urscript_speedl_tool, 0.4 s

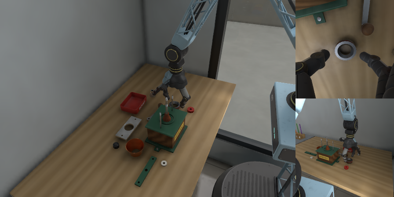R 97 716 850, 0 100 0, -72 0 69, 70, tips 0 -48 176, 30 116 164, 0 46 178, -30 113 166. Camera 767, -4 63 77, 100 6 0

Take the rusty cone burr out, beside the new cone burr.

speedl(in_tool([0.087, -0.044, -0.192, -0.01, 0.01, -0.13]), a=5)
rq_move(137)
set_thumb([0.000, 0.000, 0.000])
set_index([0.000, 0.008, -0.007])
set_middle([0.000, 0.000, 0.000])
set_ring([0.000, 0.016, -0.011])
